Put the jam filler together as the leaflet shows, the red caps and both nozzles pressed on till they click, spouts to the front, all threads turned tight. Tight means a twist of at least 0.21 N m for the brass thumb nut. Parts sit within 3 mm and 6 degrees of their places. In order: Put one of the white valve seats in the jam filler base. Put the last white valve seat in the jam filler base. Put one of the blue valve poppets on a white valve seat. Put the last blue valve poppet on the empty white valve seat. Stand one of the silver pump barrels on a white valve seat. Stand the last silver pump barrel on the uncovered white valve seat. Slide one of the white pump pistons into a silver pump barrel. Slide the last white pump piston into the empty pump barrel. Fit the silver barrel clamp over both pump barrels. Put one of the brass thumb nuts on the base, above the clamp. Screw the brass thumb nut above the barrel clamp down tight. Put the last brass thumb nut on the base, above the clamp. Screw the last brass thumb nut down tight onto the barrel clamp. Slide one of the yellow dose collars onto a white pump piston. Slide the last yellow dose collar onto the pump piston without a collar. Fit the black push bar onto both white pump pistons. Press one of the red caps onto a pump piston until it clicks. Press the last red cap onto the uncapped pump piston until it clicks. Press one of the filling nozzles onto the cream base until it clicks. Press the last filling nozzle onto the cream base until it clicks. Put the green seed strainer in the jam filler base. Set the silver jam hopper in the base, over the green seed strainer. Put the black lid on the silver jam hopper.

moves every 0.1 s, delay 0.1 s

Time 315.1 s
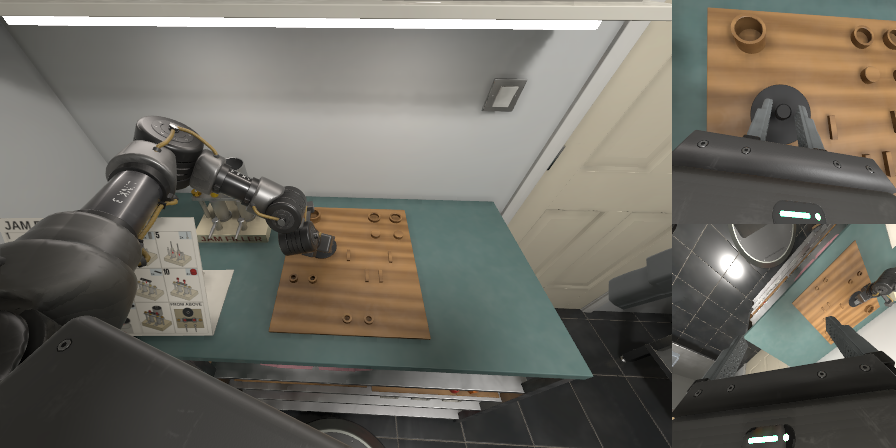C546 R563545264489598516417482553110e629487224 L489655377519577561595500470033e425562350 E521546

L500503499500500499500
hold
L500499500500500500479
hold
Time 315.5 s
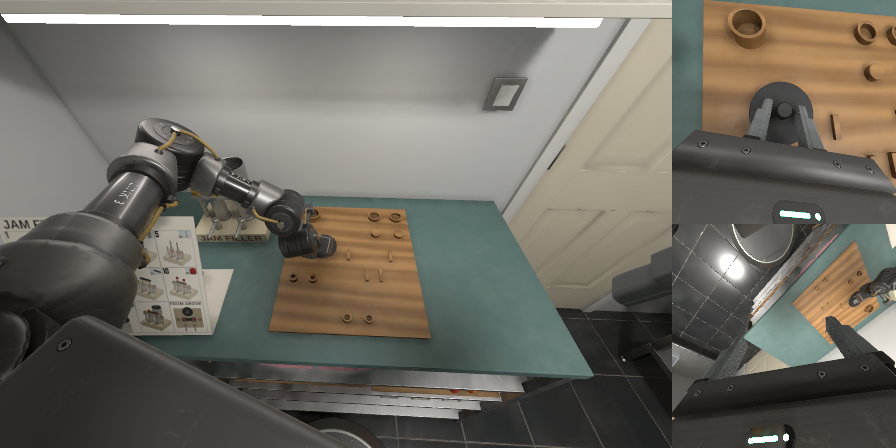C546 R563545264489598516417482553110e629487224 L490656377519577561595500470033e425563350 E521546

hold
hold
hold
hold
L500490500
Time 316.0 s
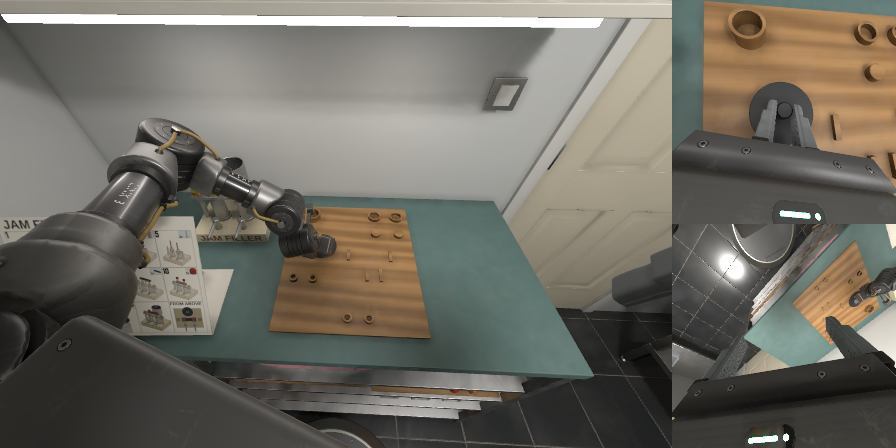C546 R563545264489598516417482553110e629487224 L489656377519577561595500470021e425563350 E521546

L498479501
L492466505500501500500
L485459509
L477456515500502500500e466467490
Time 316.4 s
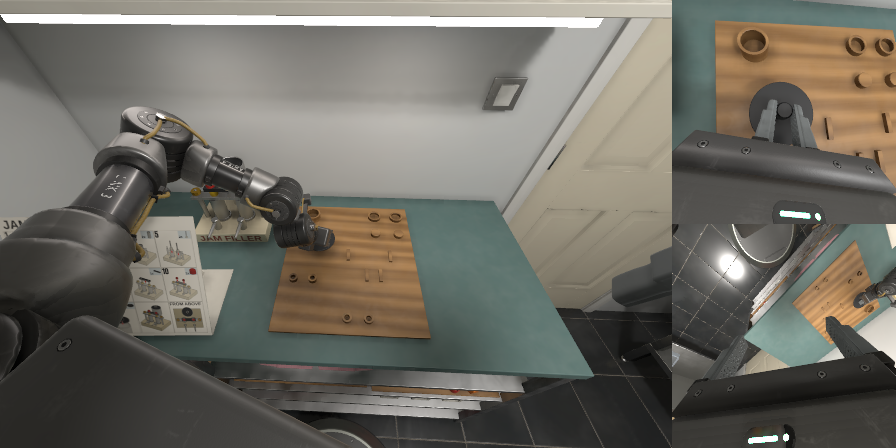C546 R563545264489598516417482553110e629487224 L487647378520577561595500469021e422558350 E521546

L470456519500503500500e458468487
L465459522500503500500
L463463523500503500500
L460466526500503500500
